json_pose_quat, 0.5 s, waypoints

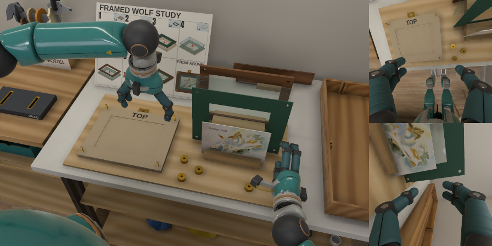R 518 -378 943, 98 10 -19, 20 -14 97, 48, tips 0 -33 145, 12 32 146, -12 32 146. L 507 -20 1040, 16 11 -98, -14 -98 -13, 100, tips 0 60 146, 12 -57 147, -12 -57 147. Base. Camera -58 -289 1636, 66 20 -73, 27 -96 -2
{"right": {"position": [0.518, -0.378, 0.943], "rotation": [0.388, 0.562, 0.528, 0.505], "gripper": 0.048, "thumb": [0.000, -0.033, 0.145], "index": [0.012, 0.032, 0.146], "middle": [-0.012, 0.032, 0.146]}, "left": {"position": [0.507, -0.020, 1.040], "rotation": [0.061, -0.992, 0.076, -0.074], "gripper": 0.100, "thumb": [0.000, 0.060, 0.146], "index": [0.012, -0.057, 0.147], "middle": [-0.012, -0.057, 0.147]}, "base": [0.000, 0.000, 0.000]}

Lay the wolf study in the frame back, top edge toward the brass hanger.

{"right": {"index": [0.012, 0.032, 0.147], "middle": [-0.012, 0.032, 0.147]}, "left": {"position": [0.508, -0.052, 1.013], "rotation": [0.180, -0.929, 0.229, -0.227], "gripper": 0.068, "thumb": [0.000, 0.047, 0.146], "index": [0.012, -0.036, 0.147], "middle": [-0.012, -0.036, 0.147]}}
